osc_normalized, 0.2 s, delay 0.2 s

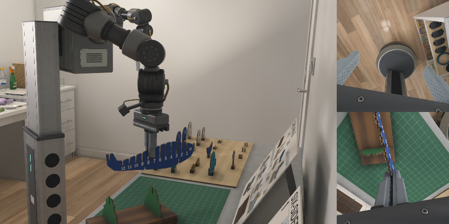R -29 -713 182, 0 0 -100, -7 100 0, 3. L 500 168 333, 0 0 -100, 0 -100 0, 110. Base. Camera -604 -1583 515, 58 79 -20, 81 -59 3

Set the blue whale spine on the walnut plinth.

[-0.280, -0.099, -0.002, 0.002, 0.009, -0.059, 0.99, 0.000, 0.000, 0.000, 0.000, 0.000, 0.000, -1.00, 0.000, 0.000, 0.000]
